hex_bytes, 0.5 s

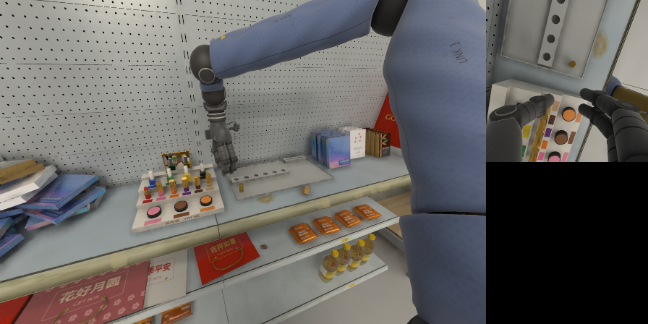R -75 314 543, 7 100 -7, 52 -9 -85, 44, tips 0 -34 177, 15 32 178, -15 32 178. Base. Head -18 28. Camera 451, 0 47 88, 100 0 0

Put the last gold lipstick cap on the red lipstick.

A9A897A148147FA98FB64800800800800800800800800800800800800800800
